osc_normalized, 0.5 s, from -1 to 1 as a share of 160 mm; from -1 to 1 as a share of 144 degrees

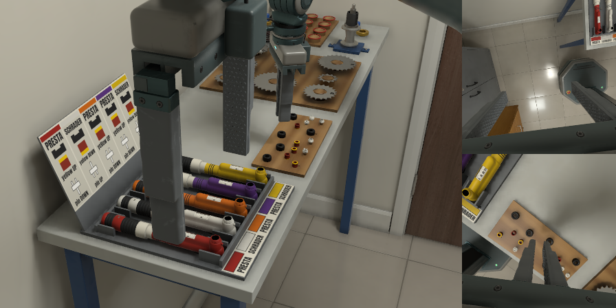R 510 -221 933, 0 1 -100, 52 -85 0, 15. L 360 500 1252, 0 0 -100, 0 -100 0, 128. Base. Camera 180 886 1542, 32 -79 -53, -92 -38 1

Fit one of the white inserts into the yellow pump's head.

[-0.098, -0.455, -0.129, 0.002, 0.001, 0.045, 0.76, -0.002, -0.004, 0.002, 0.000, 0.000, 0.000, -1.00, 0.000, 0.000, 0.000]
